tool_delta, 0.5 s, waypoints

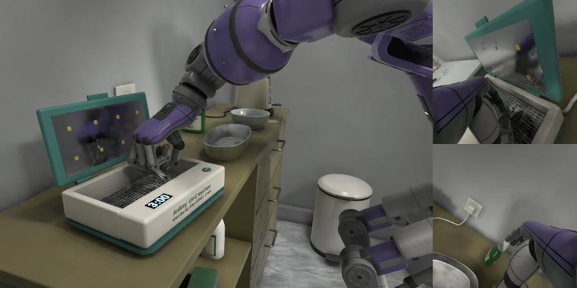R 56 -11 895, 0 100 0, -94 0 34, 96, tips 15 -12 123, 21 106 124, 4 106 125, -13 107 122. L -105 228 518, 0 100 0, 81 0 58, 3, tips 17 -33 106, 19 -58 107, 6 -44 68, -10 -41 60. Camera 991, 1 30 95, 100 -2 0

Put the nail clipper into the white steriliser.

R500500500 L500501524500500500497t501498499i501504498m500500500r500500500
